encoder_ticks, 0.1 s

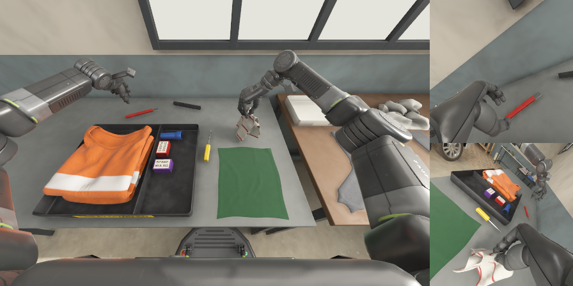R joints 80 29 -68 61 106 -83 -66, 564 -136 141, -1 0 -100, -8 100 0, 0, tips 14 37 125, 25 48 125, 7 51 125, -10 43 56, -22 42 51. L joints 90 51 -91 71 55 -54 52, 667 412 151, 14 4 -99, -93 -33 -14, 34, tips 15 -22 124, 24 -71 125, 6 -71 125, -10 -41 66, -22 -39 59. Torso joints 279. Base. Head 0 50. Camera 95 1 560, 60 0 -80, 0 -100 0
2961,2380,1275,2745,3258,1105,1302,0,14,37,125,25,48,125,7,51,125,-10,43,56,-22,42,51,3076,2632,1018,2860,2679,1431,2638,34,15,-22,124,24,-71,125,6,-71,125,-10,-41,66,-22,-39,59,279,0,0,2048,2049,2618

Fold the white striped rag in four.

2966,2381,1278,2752,3259,1101,1311,0,19,75,106,17,31,117,5,34,115,-10,42,56,-21,41,51,3076,2632,1018,2860,2679,1431,2638,34,15,-22,124,24,-72,125,6,-72,125,-10,-40,66,-22,-39,59,279,0,0,2048,2050,2618
